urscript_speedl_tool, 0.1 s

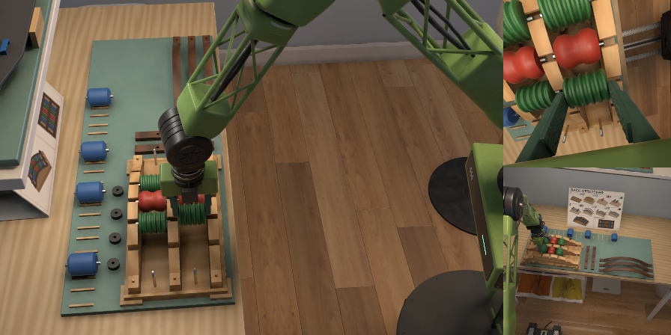R -112 1091 895, -1 99 10, 100 0 9, 57. Base. Camera 2001, 1 73 68, 100 -1 0

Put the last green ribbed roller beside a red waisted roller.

speedl(in_tool([-0.007, 0.004, 0.036, 0.00, 0.00, 0.00]), a=5)
rq_move(140)
set_base([0.000, 0.000, 0.00])
